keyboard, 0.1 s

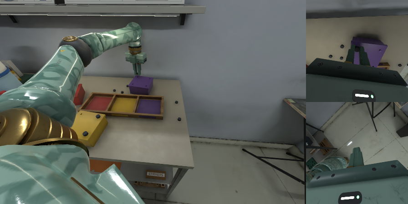R 516 290 -302, 27 86 43, 84 1 -54, 0. L -96 325 615, -1 100 0, 94 1 -34, 15. Base. Head 42 43. Camera 413, 0 68 73, 100 0 0

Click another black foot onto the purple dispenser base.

L> a1 f3 s2 e2 x8
